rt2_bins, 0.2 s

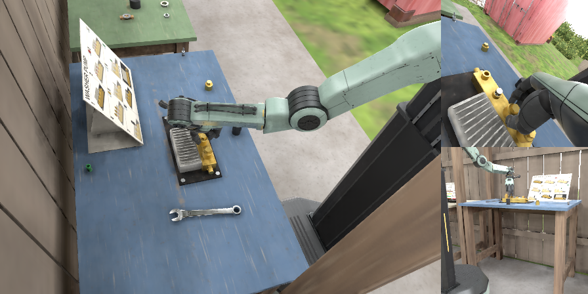R 542 -283 930, 1 -1 -100, -91 -41 0, 25, tips 19 34 148, 31 77 150, 8 78 149, -13 52 67. Base. Camera 788 372 1817, -26 -54 -80, -95 30 11

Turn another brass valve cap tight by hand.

0 128 128 129 127 128 91 233 128 124 129 128 129 129 128 130 129 128 128 128 128 128 128
